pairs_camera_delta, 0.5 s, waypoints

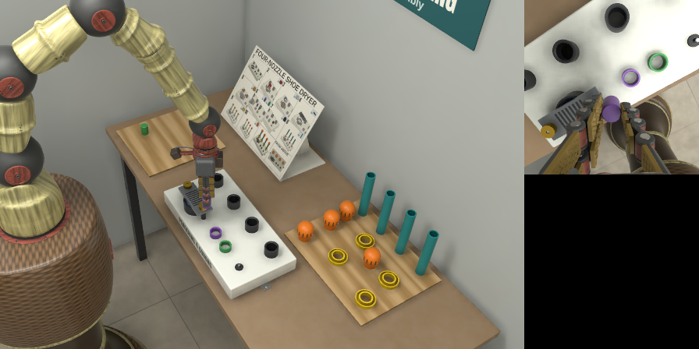R -160 64 1703, -5 72 69, 5 69 -72, 24. Base. Camera 2144, 4 -73 -69

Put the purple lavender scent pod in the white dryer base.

position x=+24 y=+66 z=+11 rotation rx=-0.5 ry=+0.2 rz=-0.3 grip=-4 | base forward=+0 left=+0 turn_left=+0.0
